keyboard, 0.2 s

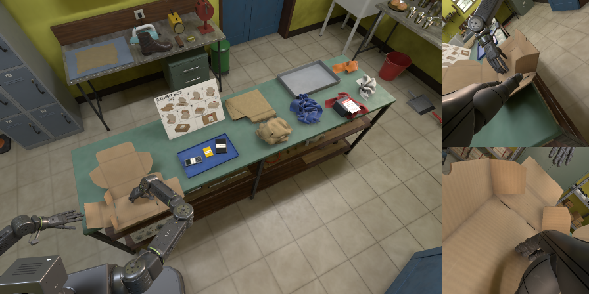R -489 1344 480, -3 100 1, -97 -2 -25, 81, tips 13 -8 103, 18 88 105, 3 90 105, -11 90 102, -23 88 85. L -793 1224 296, -6 100 -3, -83 -6 -55, 29, tips 56 -79 68, 21 -116 87, 3 -126 89, -14 -117 87, -33 -103 72. Base. Camera 2177, -1 85 53, 100 1 0

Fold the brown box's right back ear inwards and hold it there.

R> x11 L> z38 thumb -29 52 24 index -3 18 11 middle 0 26 11 ring 3 20 13 little 5 7 7
